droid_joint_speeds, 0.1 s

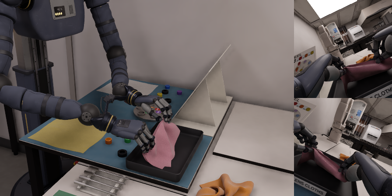R joints 23 31 -43 79 23 -11 33, 631 -139 68, 40 39 -83, 86 16 49, 0, tips 13 53 119, 22 47 123, 3 57 126, -13 48 122, -28 50 109. L joints 18 7 -54 77 -69 -46 105, 602 -6 85, 72 -15 -68, -70 -13 -71, 0, tips 16 -52 122, 21 -70 125, 4 -66 125, -12 -65 122, -28 -67 109. Torso joints 770. Base. Camera 1152 -938 670, -50 76 -41, 83 56 2

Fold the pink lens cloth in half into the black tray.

[0.01, 0.02, -0.03, 0.00, 0.04, -0.01, 0.02, 1.00, 0.000, 0.000, 0.000, 0.000, 0.000, 0.000, 0.000, 0.000, 0.000, 0.000, 0.000, 0.000, 0.000, 0.000, 0.000, -0.07, 0.01, -0.02, 0.05, -0.06, -0.04, 0.02, 1.00, 0.000, 0.000, 0.000, 0.000, 0.000, 0.000, 0.000, 0.000, 0.000, 0.000, 0.000, 0.000, 0.000, 0.000, 0.000, 0.000, 0.000, 0.000, 0.00]
